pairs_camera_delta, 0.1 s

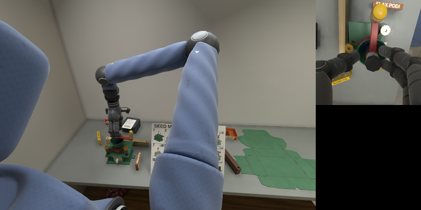R -235 153 882, 1 86 51, -7 51 -86, 38, tips 0 -28 176, 15 29 178, -15 36 179. Base. Camera 798, -1 -86 -51

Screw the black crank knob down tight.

position x=-35 y=+0 z=+3 rotation rx=+0.3 ry=+0.3 rz=+0.0 grip=-2 thumb thumb_x=+0 thumb_y=-2 thumb_z=+0 index index_x=+0 index_y=+0 index_z=+0 middle middle_x=+0 middle_y=-8 middle_z=-1 | base forward=+0 left=+0 turn_left=+0.0
